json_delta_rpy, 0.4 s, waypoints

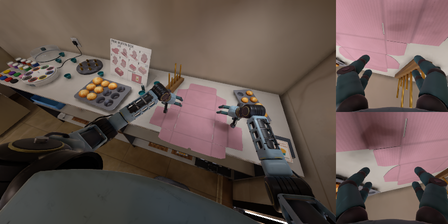R 634 -215 89, 51 18 -84, 1 98 21, 93, tips 19 -54 131, 19 55 131, -19 54 131, -19 -55 131. L 596 139 114, 51 -18 -84, 1 98 -21, 92, tips 19 54 131, 19 -55 131, -19 -55 131, -19 55 131. Base. Head 18 55. Camera 123 22 692, 54 18 -82, 31 -95 0

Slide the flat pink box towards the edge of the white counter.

{"right": {"position": {"x": 0.3, "y": -1.1, "z": -17.4}, "rotation": {"roll": -0.1, "pitch": 0.0, "yaw": 0.0}, "grip": 0.76, "thumb": {"thumb_x": 0.0, "thumb_y": 3.4, "thumb_z": 0.0}, "index": {"index_x": 0.0, "index_y": -4.9, "index_z": 0.0}, "middle": {"middle_x": 0.0, "middle_y": -4.4, "middle_z": 0.0}, "ring": {"ring_x": 0.0, "ring_y": 4.9, "ring_z": 0.0}}, "left": {"position": {"x": 20.2, "y": -1.0, "z": -28.0}, "rotation": {"roll": 0.0, "pitch": -0.1, "yaw": 0.1}, "grip": 0.75, "thumb": {"thumb_x": 0.0, "thumb_y": -4.3, "thumb_z": 0.0}, "index": {"index_x": 0.0, "index_y": 4.7, "index_z": 0.0}, "middle": {"middle_x": 0.0, "middle_y": 4.7, "middle_z": 0.0}, "ring": {"ring_x": 0.0, "ring_y": -4.7, "ring_z": 0.0}}, "base": {"forward": 0.0, "left": -0.2, "turn_left": 0.0}}
